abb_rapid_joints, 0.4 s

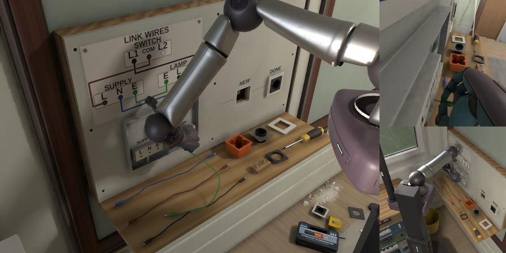R joints 29 83 37 79 90 -82 19, 535 -193 120, 30 -38 -88, -78 -62 0, 0, tips 16 37 106, 19 56 107, 6 45 62, -10 43 56, -22 42 51. Torso joints 957. Base. Camera 381 665 802, 11 -81 -57, -99 -14 0
MoveAbsJ [28.8,82.5,37.1,79.2,89.9,-81.8,19.4], vmax, fine, tool0;
g_MoveTo 0.0;
Set_thumb [16.2,36.7,105.9];
Set_index [18.7,55.9,107.0];
Set_middle [6.1,45.4,62.1];
Set_ring [-10.2,43.1,55.7];
Set_little [-22.0,42.0,51.0];
Set_torso [957.1];
Set_base [0.0,0.0,0.0];

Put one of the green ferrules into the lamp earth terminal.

MoveAbsJ [28.9,82.7,37.0,78.0,89.9,-81.7,18.4], vmax, fine, tool0;
Set_thumb [19.0,53.7,96.8];
Set_index [22.8,38.8,95.3];
Set_middle [6.1,45.5,62.0];
Set_ring [-10.3,43.4,55.5];
Set_little [-21.3,41.1,50.9];
Set_base [-0.2,0.0,0.0];
